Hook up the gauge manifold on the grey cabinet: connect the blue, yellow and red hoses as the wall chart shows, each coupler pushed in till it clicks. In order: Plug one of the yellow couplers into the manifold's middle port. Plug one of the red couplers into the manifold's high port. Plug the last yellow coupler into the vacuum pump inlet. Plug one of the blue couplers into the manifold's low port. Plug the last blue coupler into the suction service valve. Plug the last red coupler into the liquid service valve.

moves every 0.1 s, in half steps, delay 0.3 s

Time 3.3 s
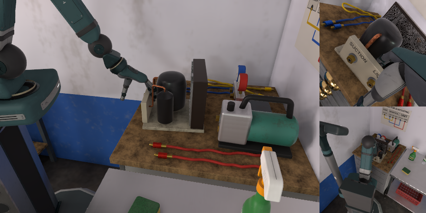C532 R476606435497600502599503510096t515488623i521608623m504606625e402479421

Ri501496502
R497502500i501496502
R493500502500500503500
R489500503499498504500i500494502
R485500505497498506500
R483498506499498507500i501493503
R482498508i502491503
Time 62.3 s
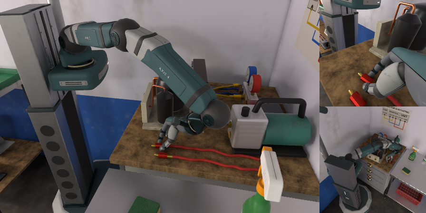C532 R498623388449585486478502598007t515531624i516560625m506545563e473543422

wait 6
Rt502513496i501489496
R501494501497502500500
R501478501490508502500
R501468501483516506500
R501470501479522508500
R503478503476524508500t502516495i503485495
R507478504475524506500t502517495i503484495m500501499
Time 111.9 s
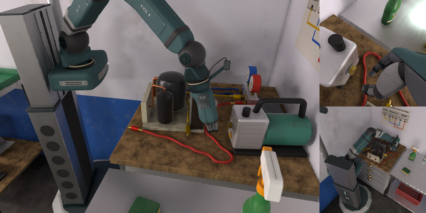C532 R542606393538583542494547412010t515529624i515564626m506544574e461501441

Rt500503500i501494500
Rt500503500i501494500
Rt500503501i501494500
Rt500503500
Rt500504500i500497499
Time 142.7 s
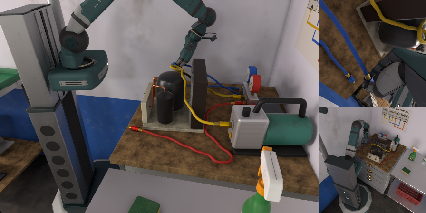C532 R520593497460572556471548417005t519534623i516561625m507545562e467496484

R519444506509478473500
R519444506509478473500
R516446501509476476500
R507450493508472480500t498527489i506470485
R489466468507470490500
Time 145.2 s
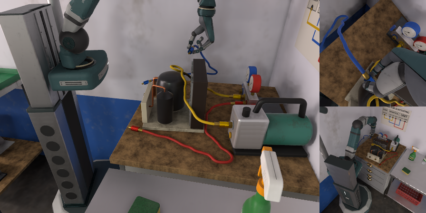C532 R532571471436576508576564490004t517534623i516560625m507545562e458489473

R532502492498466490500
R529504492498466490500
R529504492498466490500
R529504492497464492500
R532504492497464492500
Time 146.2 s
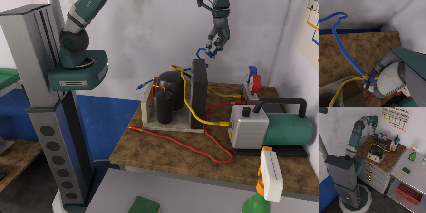C532 R550573465457585470576552538004t514534623i516560625m507545562e466495473

R529504492494466492500
R528506491494466492500
R528512491493466493500
R524532495493464496500
R521554498493464502500
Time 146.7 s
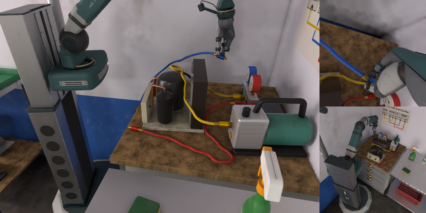C532 R558574462475585454565550558004t513534623i516560625m507545562e469498473

R517568499493466504500t504527488
R516574501495466506500
R513574501495464506500
R514576500495464506500
R514576500495466506500
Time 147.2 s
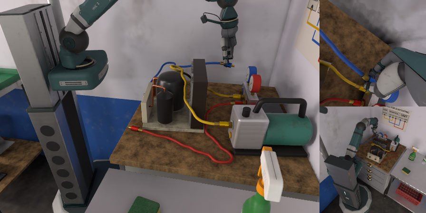C532 R565586461492582444544554572004t514534623i516560625m507545562e475504474

R514572500495468506500
R508546500497478503500
hold
R500500500500498500500
hold
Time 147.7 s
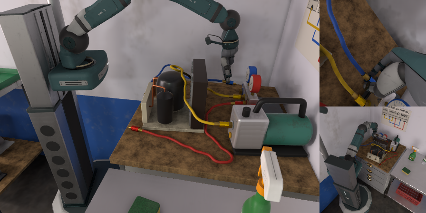C532 R569605461505579440518559579004t514534623i516560625m507545562e482514474

R500500500t504527488
hold
hold
R501518493499498501500
R501536487500496503500
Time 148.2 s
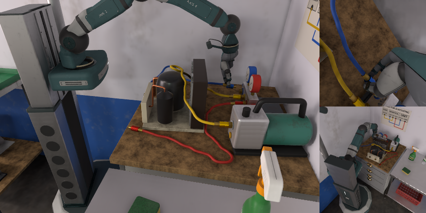C532 R569606461506579439516559579004t515534623i516560625m507545562e482514474

R500530489499496501500
R500510494500498500500
hold
hold
hold
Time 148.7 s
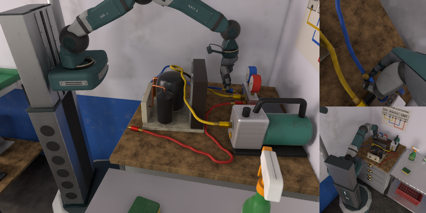C532 R569611459507579439514560579004t517533623i516560625m507545562e484516473

hold
hold
hold
hold
hold
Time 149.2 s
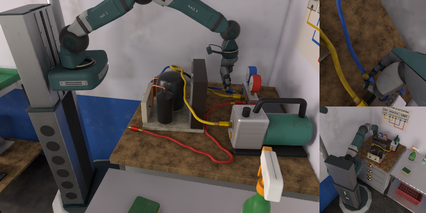C532 R569611459507579439514560579004t517533623i516560625m507545562e484516473

hold
hold
hold
hold
hold
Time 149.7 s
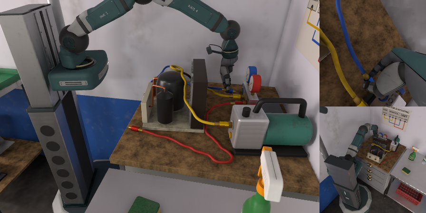C532 R569611459507579439514560579004t517533623i516560625m507545562e484516473

hold
hold
hold
hold
hold
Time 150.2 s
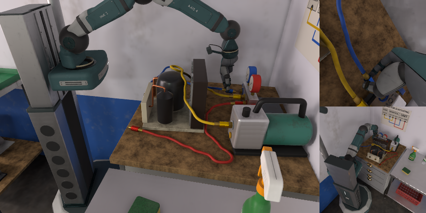C532 R569611459507579439514560579004t517533623i516560625m507545562e484516473

hold
hold
hold
hold
hold
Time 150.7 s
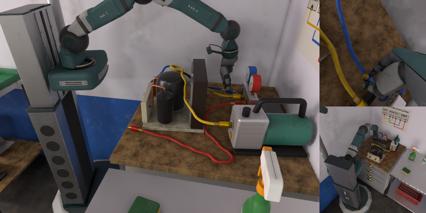C532 R569611459507579439514560579004t517533623i516560625m507545562e484516473

hold
hold
hold
Rt500527488
hold
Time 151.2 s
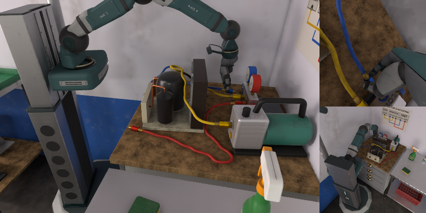C532 R569611459507579439514560579004t517533623i516560625m507545562e484516473

hold
hold
hold
hold
hold
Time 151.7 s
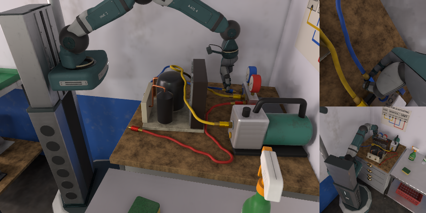C532 R569611459507579439514560579004t516533623i516560625m507545562e484516473

hold
hold
hold
R509500503
R514498505500498500500
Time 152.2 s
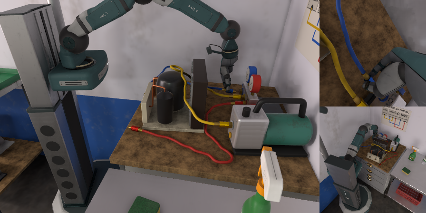C532 R569611459507579439514560579004t516533623i516560625m507545562e484516473

R513498504
hold
hold
R500500500
hold
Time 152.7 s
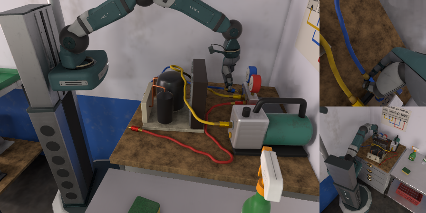C532 R571610459507579439513560579004t516533623i516560625m507545562e485518473

hold
hold
hold
hold
hold
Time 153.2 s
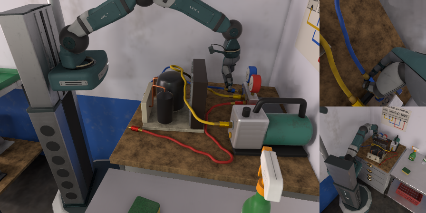C532 R571611459507579439514560579004t516533623i516560625m507545562e485518473

hold
hold
hold
hold
hold
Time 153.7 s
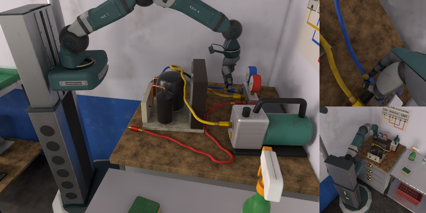C532 R571611459507579439514560579004t516533623i516560625m507545562e485518473

hold
R503500500
R504498498
R506498497
R506500497
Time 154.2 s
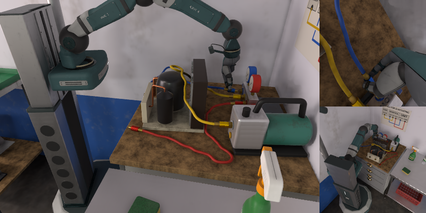C532 R571610459507579439514560579004t516533623i516560625m507545562e485518473

R507502498
R510502498
R513500498
R511500497
R507500498500500500500
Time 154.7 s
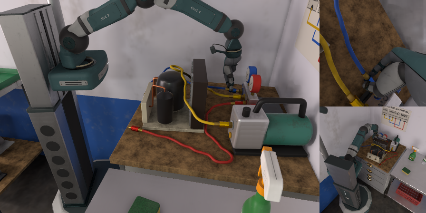C532 R573610459507579439513560579004t517533623i516560625m507545562e486519473

hold
hold
hold
Rt497527488
hold
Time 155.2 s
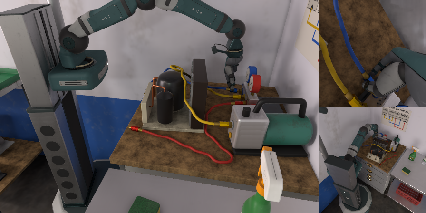C532 R574610459507579439514560579004t518533623i516560625m507545562e487521473

hold
hold
hold
hold
hold
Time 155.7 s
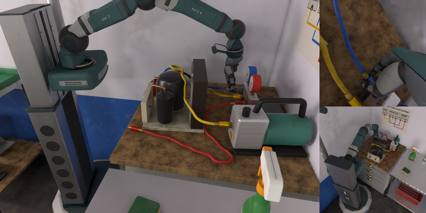C532 R574610459507579439514560579004t518533623i516560625m507545562e487521473

hold
hold
hold
hold
hold
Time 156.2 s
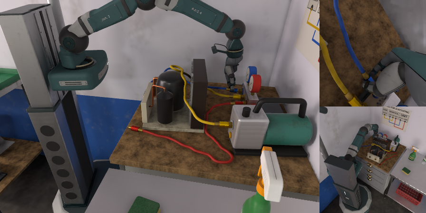C532 R574610459507579439514560579004t518533623i516560625m507545562e487521473

hold
R504500496499494499500
R504502493499490499500
R504502490497486497500
R505502489497486497500
R505500491
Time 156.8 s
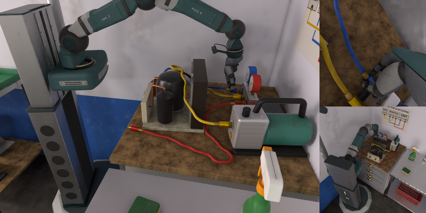C532 R574610459509579439512560579004t518533623i516560625m507545562e486521473

R508500494
R510500495t497526489
R510500495
hold
hold
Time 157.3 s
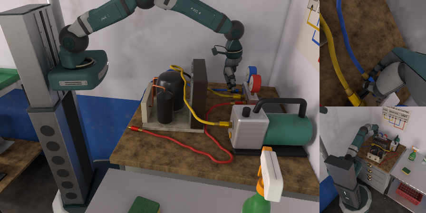C532 R574611458514578439507561579004t517534623i516560625m507545562e486521473

hold
hold
hold
hold
hold
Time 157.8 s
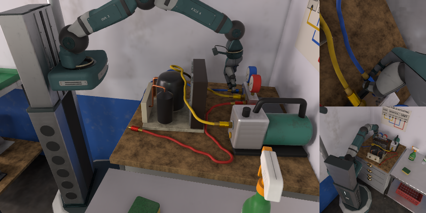C532 R574611457514578439507561579004t517534623i516560625m507545562e486521472

hold
hold
hold
hold
hold
